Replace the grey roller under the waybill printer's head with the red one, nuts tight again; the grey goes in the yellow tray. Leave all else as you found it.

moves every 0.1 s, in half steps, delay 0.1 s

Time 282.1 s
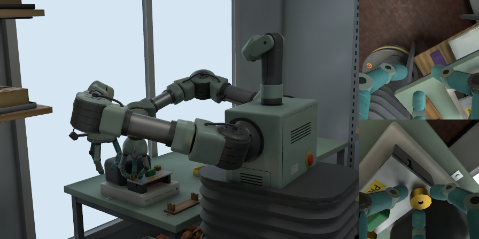C512 R457642673490598518407484534032t500476646i521512646m479512646e524563691 L439620622500600500426500567036t500526647i522487646m478487647e446561551

R503498500501488499500
hold
hold
Ri499499500m501500500
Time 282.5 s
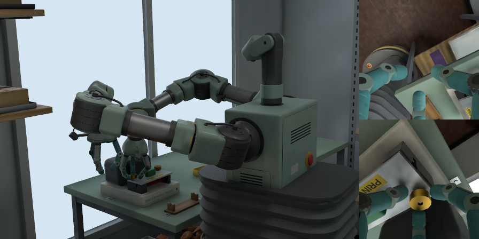C512 R457643673490598518406485529032t500476646i521512646m479512646e524563690 L439620621500600500426500567036t500526647i522487646m478487647e446561551

Rt500504500i496498500m504498500
hold
Ri496498500m504498500
Rt500499500i498499499m502499499
Rt500502499i494497497m506497497
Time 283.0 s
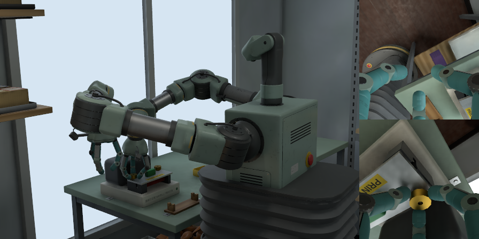C512 R457643673490598518406485529026t500479646i518510647m482510647e524563691 L439620621500600500426500567036t500526647i522487646m478487647e446561551

Rt500507497i489494494m512493494
Rt500510496i485492492m515492492
hold
R506496500497530506500
R506496500492572515500
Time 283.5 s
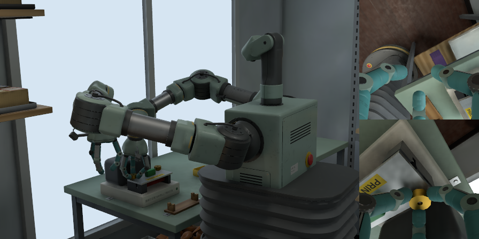C512 R456643673490598518406485530023t500482645i517510646m483510646e524563691 L438620622500600500426500567036t500526647i522487646m478487647e446561551

R504496498488612522500
R504496498486632525500
R504496498484640526500e499522507
R503496500486642528500
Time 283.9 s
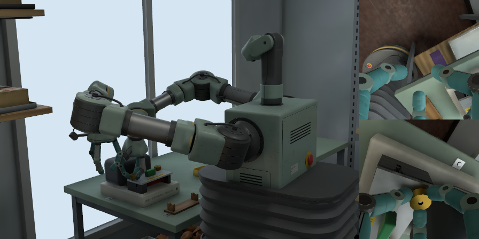C512 R457643673490598518446479582022t500482645i518509646m484511645e524564692 L438620622500600500426500567036t500526647i522487646m478487647e446561551

R503496500486644528500i484494492m512491494
R503496500486644528500
R504496501486646528500
R504496501486644528500i483494492m510491495e502526510
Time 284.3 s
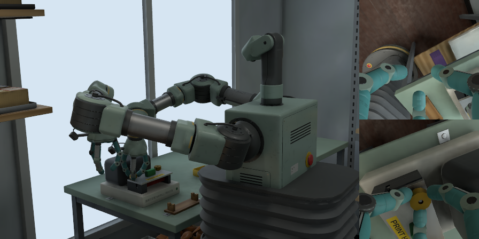C512 R457643673490598518522484596022t500481645i519509646m485510645e524567693 L439620621500600500426500567036t500526647i522487646m478487647e446561551

R504496501486644528500
R504498501486644528500
R504498501486644528500i483495492m509493496
R503496500487646529500
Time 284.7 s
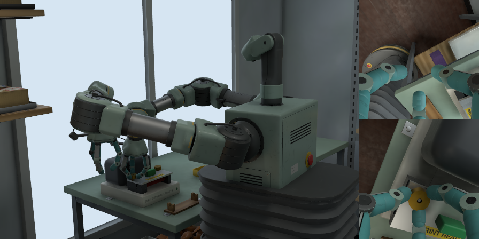C512 R457643673490598518579497561022t500480646i518508646m485508645e524570694 L438620621500600500426500567036t500526647i522487646m478487647e446561551

R503496500487646529500
R503496500486644528500t500511495m510496496
R504498501486644528500e497538506
R504498501486644528500
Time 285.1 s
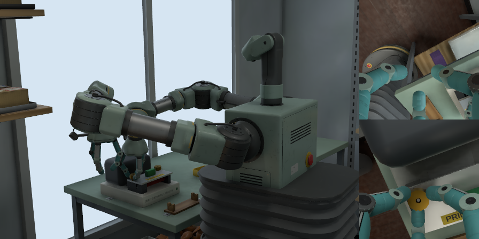C512 R457643673490598518598512488022t500480646i517508646m484508645e524573695 L438620621500600500426500567036t500526647i522487646m478487647e446561551

R504498501484646526500
R504498501481646521500i486496494m510495496
R503498503475646515500
R504500504471646509500m510492495
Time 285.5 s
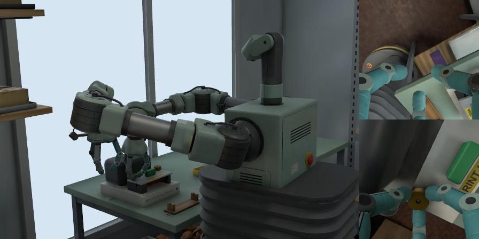C512 R456642673491598516559518421022t500480646i517507645m484510645e524579696 L439620622500600500426500567036t500526647i522487646m478487647e446561551

R504502504469646502500
R502502504470646497500i485500494m509487494
R500502503476616494500i486503495m508483494
R501500501486574495500m506481493
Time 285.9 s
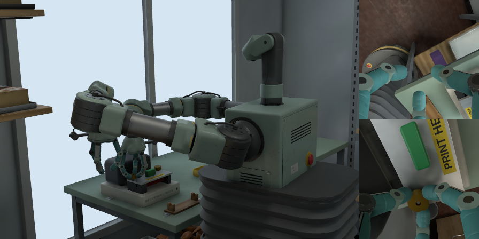C512 R457643673498600504485504401022t500481645i516505645m486515646e524584696 L439620622500600500426500567036t500526647i522487646m478487647e446561551

L503498500
Ri486504495m506480493
hold
Ri485505495
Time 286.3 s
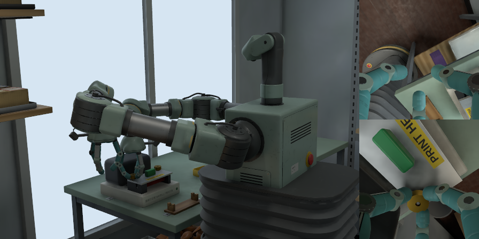C512 R457643673500600500464500407021t500481645i516505645m485514646e524586696 L439620621500600500426500567036t500526647i522487646m478487647e446561551

Rt501508496i488501496m508485494
Rt500504498i495501498m504494497
Rt500499500i501500500m500501500
Rt500498500i501501500m498501500
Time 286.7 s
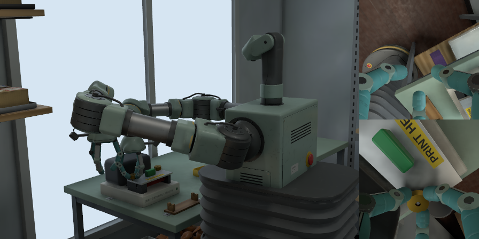C512 R457643673500600500464500407023t500481645i517505645m485516646e524586696 L439620621500600500426500567036t500526647i522487646m478487647e446561551

Rt500497500i502502500m497500500
Rt500498500
Rt500499500i500501500
R506480500t500501500
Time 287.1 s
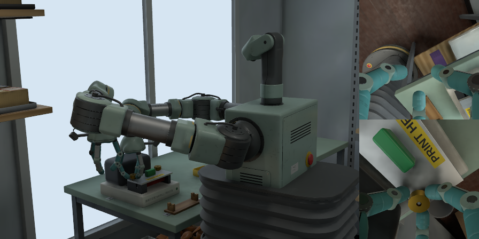C512 R457643673500600500463500407028t500478645i519506645m483516646e524586696 L439620621500600500426500567036t500526647i522487646m478487647e446561551

R508456500500498500500t500501500
R525424499499490501500
R550400499499480501500i501501500
R587394503500470500500t500498501i502503501m498498501
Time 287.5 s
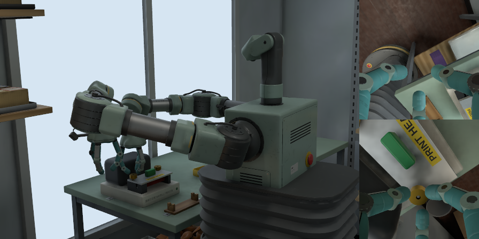C512 R458636673500600500466500406027t500479645i518507645m482516646e524583696 L438620621500600500426500567036t500526647i522487646m478487647e446561551

R621404510500464500500t500497501i502504501m497497501
R647424517500460500500i502504501e599460587
R661440524500458500500e611474589
R668452526500458500500i501502501m499499500
